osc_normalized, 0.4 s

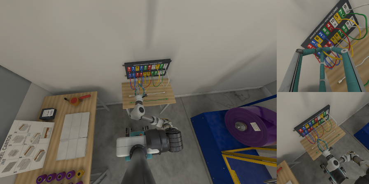R 519 -60 330, 97 -10 -22, -24 -23 -94, 2, tips 0 -9 199, 7 1 197, -7 1 196. Base. Camera 42 -11 1138, 45 -4 -89, -9 -100 0

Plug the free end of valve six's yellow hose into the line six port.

[0.332, -0.008, -0.067, 0.268, 0.230, 0.115, 0.89, 0.000, 0.000, 0.000, 0.000, 0.000, 0.000, 0.000, 0.000, 0.000, 0.000, 0.000, 0.000]
